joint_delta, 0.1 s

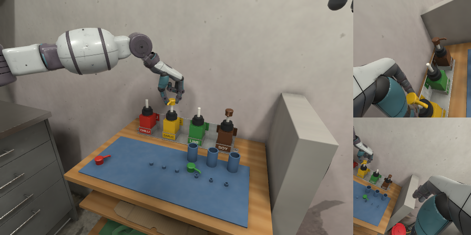R joints 131 70 -52 122 -88 108 -130, 519 -330 509, 0 0 -100, 100 0 0, 119, tips 21 -14 152, 30 130 154, 6 130 155. L joints 113 33 -81 75 84 -58 3, 920 87 181, 1 -1 -100, -77 63 -2, 10, tips 21 -38 152, 23 -80 154, 9 -56 79. Torso joints 450. Camera 255 -270 472, 80 40 -44, 46 -89 2

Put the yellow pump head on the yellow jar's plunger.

R500499500499499500500500t500500500i500500500 L497500499500498502500490t503479494i503522493m500500499
